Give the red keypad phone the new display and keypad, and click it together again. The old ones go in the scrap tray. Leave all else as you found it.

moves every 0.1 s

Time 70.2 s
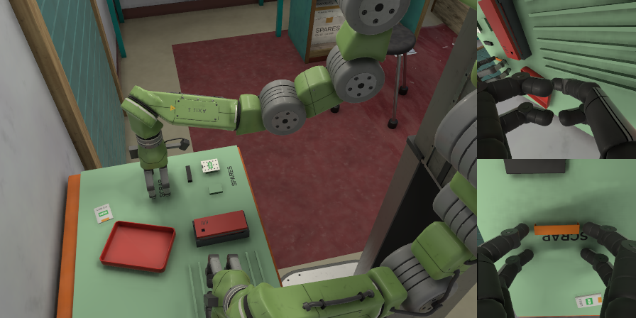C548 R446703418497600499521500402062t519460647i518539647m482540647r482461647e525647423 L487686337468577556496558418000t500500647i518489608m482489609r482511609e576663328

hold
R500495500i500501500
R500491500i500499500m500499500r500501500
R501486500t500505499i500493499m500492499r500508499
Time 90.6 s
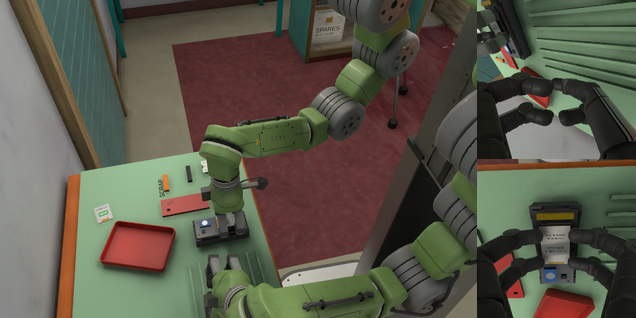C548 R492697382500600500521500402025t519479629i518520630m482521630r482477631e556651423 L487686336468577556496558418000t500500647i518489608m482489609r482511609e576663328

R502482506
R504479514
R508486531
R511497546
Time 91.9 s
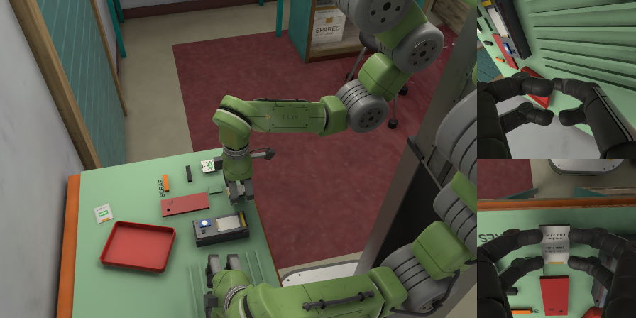C548 R498701407500600500521500402025t519479629i518520630m482521630r482477631e571651429 L487686337468577556496558418000t500500647i518489608m482489609r482511609e576663328

R501500500
hold
R501505499501499500500
R501511499
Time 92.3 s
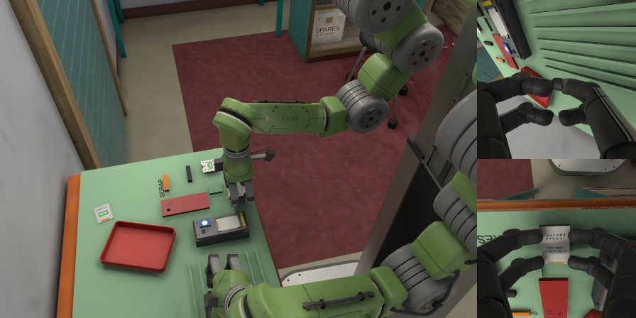C548 R498703407500600501522501402025t519479629i518520630m482521630r482477631e571651429 L487686337468577556496558418000t500500647i518489608m482489609r482511609e576663328

R501512499
R501509500500500501500
Rt500499500i500498499m500497498r500505497
R501501500t500496501i500503500m500502500r500500499
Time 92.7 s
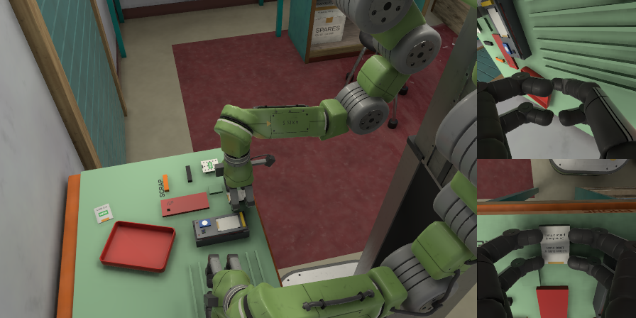C548 R498706406499600501522501402026t519478629i518520630m482521630r482477631e571653429 L487686337468577556496558418000t500500647i518489608m482489609r482511609e576663328

Rt500494501i500506501m500506500r500496499
Rt500495501i500507501m500507501r500495500
hold
hold
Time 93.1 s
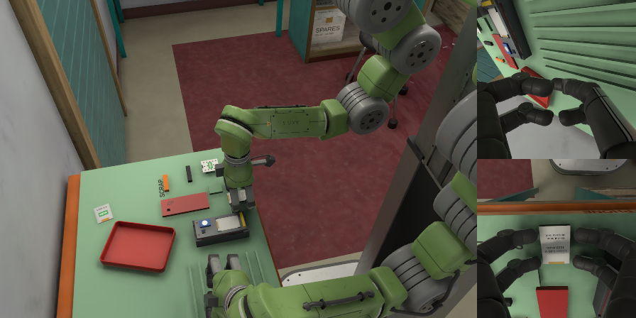C548 R498707406499600501522501402037t519473630i518526630m482527631r482473630e571653429 L487686337468577556496558418000t500500647i518489608m482489609r482511609e576663328

Rm500501500
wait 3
R501495501t500498500i500502500m500501500r500498500 L502501505502502493500
R501488500 L504502511503503486500
R500478500t500499500m500501500r500499500 L505502515504505481500
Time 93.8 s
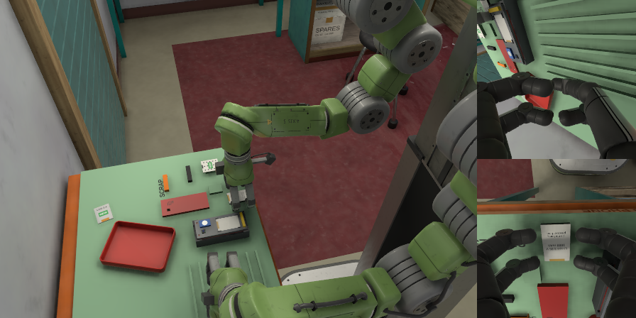C548 R498704406499600501522501402041t519471630i518529631m482528631r482471631e571652429 L488687339477578558501560420000t500500647i518489608m482489609r482511609e572662327

R500469497500500501500 L505503517504506478500
R500469484499500505500e500490503 L505503518504506476500e482493496
R500476470497500511500 L506503518505506476500
R500487460496500515500 L505503515504506479500
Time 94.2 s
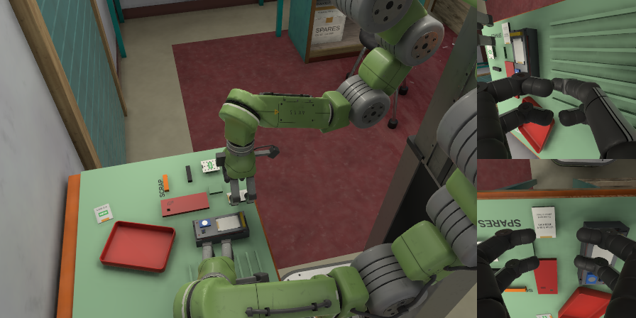C548 R497693402493600500522501402042t519471630i518529631m482529631r482471631e571649431 L491688346505577563513562423000t500500647i518489608m482489609r482511609e559656324

R500496456496500516500 L505502512503504484500
R501502463496500513500 L504501507502502491500
R500504474497500510500
R500502486498500506500
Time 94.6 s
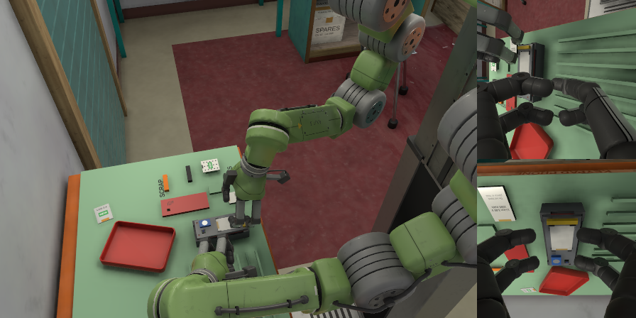C548 R496692384471596495521501402042t519471630i518529631m482529631r482471631e571654435 L493689350524572566521562425000t500500647i518489608m482489609r482511609e553648324

hold
R501500500499499500500
L501500500
hold
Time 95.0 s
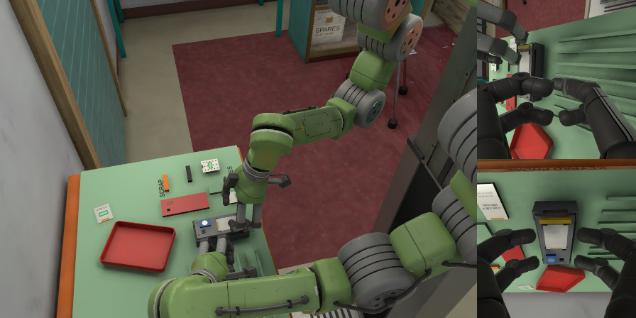C548 R496692382470595494522500402042t519471630i518529631m482529631r482471631e571654435 L493689350524572566521562425000t500500647i518489608m482489609r482511609e553648324

hold
hold
L502499500
R500500501
hold
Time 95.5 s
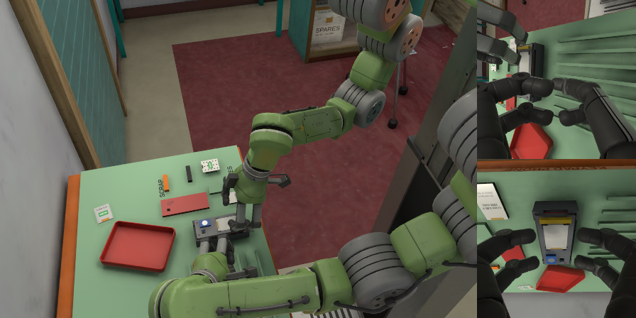C548 R496692383470595494522500402042t519471630i518529631m482529631r482471631e571654435 L493689350524572566521562425000t500500647i518489608m482489609r482511609e554648324

hold
hold
L499501511
L496502524e498504506
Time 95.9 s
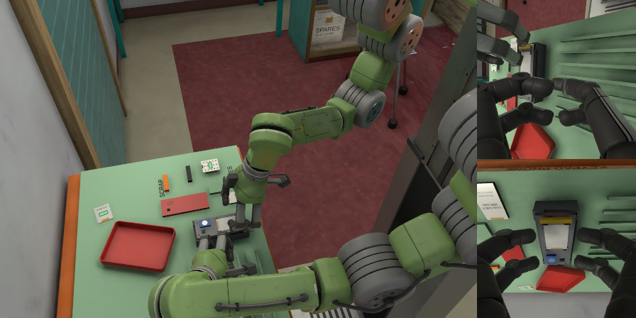C548 R496692383470595494522500402042t519471630i518529631m482529631r482471631e571654435 L493689352524572566521562424000t500500647i518489608m482489609r482511609e553649324

L493503535e496504508
L492504542
L492505544
R501500500 L492505540
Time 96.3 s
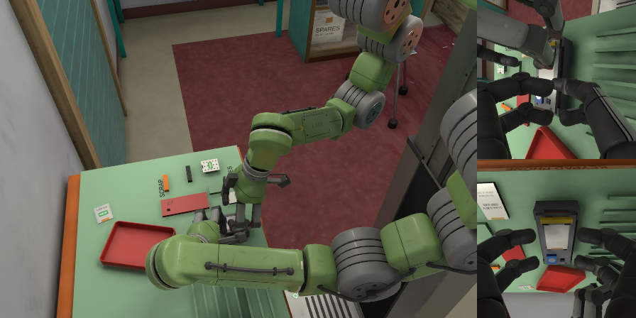C548 R496692383470595494522500402042t519471630i518529631m482529631r482471631e571655435 L489691369524572565521562424000t500500647i518489608m482489609r482511609e551651328

R501504500 L494508531
R501507500500501500500 L496510521
R501509500 L499511511
R501509500 L500512504
